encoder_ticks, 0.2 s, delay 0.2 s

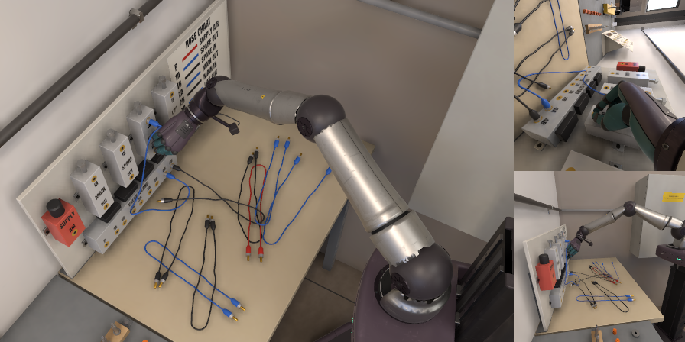R joints 40 68 12 47 -129 -63 17, 730 -268 196, 72 -5 -70, 7 100 1, 0, tips 15 40 123, 17 52 126, 7 44 68, -10 41 60, -21 40 55. Torso joints 791. Base. Camera 245 507 1280, 16 -57 -80, -96 -27 0
2505,2822,2182,2588,584,1329,2245,0,15,40,123,17,52,126,7,44,68,-10,41,60,-21,40,55,791,0,0,2048

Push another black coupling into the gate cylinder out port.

2504,2823,2181,2585,583,1327,2249,0,15,44,122,17,48,125,7,44,69,-10,41,60,-21,40,55,791,0,0,2048
